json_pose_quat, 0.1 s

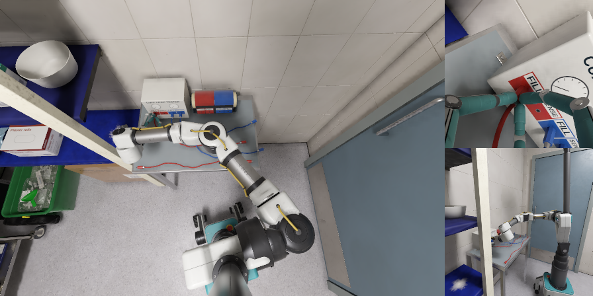R 737 185 68, 80 -29 -52, -6 -90 43, 5, tips 0 -9 198, 6 4 198, -8 6 199. Base. Camera 149 -16 944, 34 -10 -93, -28 -96 0
{"arm": {"position": [0.737, 0.185, 0.068], "rotation": [0.207, 0.868, 0.073, 0.445], "gripper": 0.005, "thumb": [0.000, -0.009, 0.198], "index": [0.006, 0.004, 0.198], "middle": [-0.008, 0.006, 0.199]}, "base": [0.000, 0.000, 0.000]}

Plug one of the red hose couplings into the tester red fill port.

{"arm": {"position": [0.734, 0.186, 0.067], "rotation": [0.208, 0.868, 0.073, 0.445], "gripper": 0.000, "thumb": [0.000, -0.005, 0.197], "index": [0.001, 0.000, 0.196], "middle": [-0.002, 0.001, 0.197]}}
